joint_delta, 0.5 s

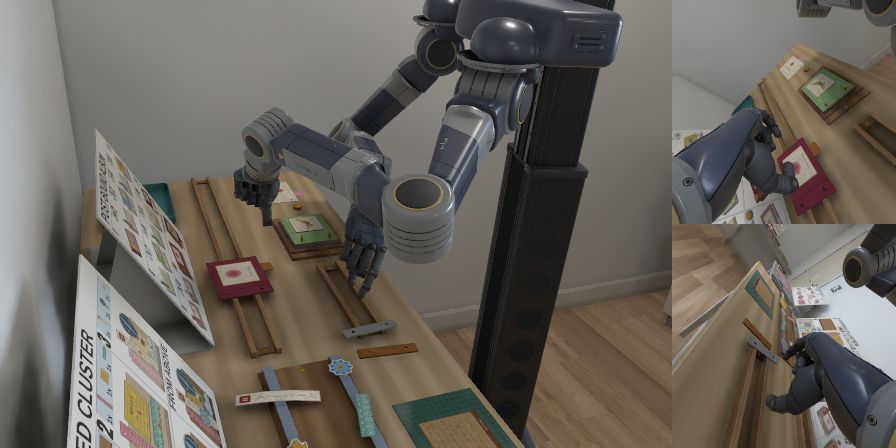R joints 6 39 -93 99 23 -40 -5, 279 222 63, 31 33 -89, -15 94 29, 42, tips 15 8 124, 15 86 125, 6 43 74, -10 40 66, -22 39 59. L joints 54 71 -87 99 93 -63 -40, 454 111 141, 5 -3 -100, -19 98 -4, 26, tips 16 -18 106, 16 -75 108, 6 -44 74, -10 -40 66, -21 -39 60. Torso joints 589. Base. Camera 389 1139 639, -6 -89 -44, -100 5 4

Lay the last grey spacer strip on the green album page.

R373594489374611657435499t500500500i500500500m500500500r500500500l500500500 L500499499500499501500501t500500500m500500500r500499499l500500500 B500500500
